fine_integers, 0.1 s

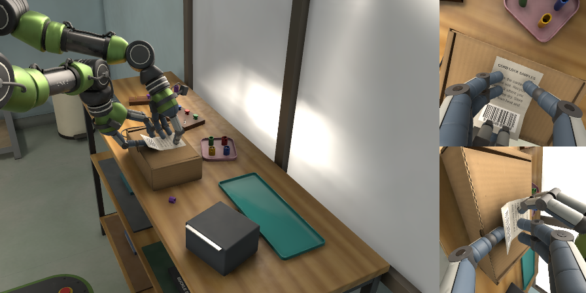R 430 -6 102, 77 -2 -64, 64 0 77, 16, tips 0 -19 146, 12 15 146, -12 14 146. L 501 -9 89, 17 9 -98, 25 -97 -5, 28, tips 0 24 145, 12 -22 147, -12 -21 146. Base. Camera 117 -989 682, 42 75 -51, 88 -47 3
43036,-586,10225,17046,16835,7807,1621,0,-1885,14609,1151,1468,14632,-1152,1423,14597,50136,-875,8884,-30325,-3790,-2817,2837,0,2369,14544,1151,-2206,14693,-1152,-2150,14620,0,0,0

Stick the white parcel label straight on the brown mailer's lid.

42419,-544,10272,17067,16856,7790,1516,0,-1759,14422,1151,1497,14630,-1152,1451,14595,50129,-772,8424,-30341,-3801,-2868,2990,0,2499,14541,1152,-2195,14698,-1152,-2050,14700,-10,2,0
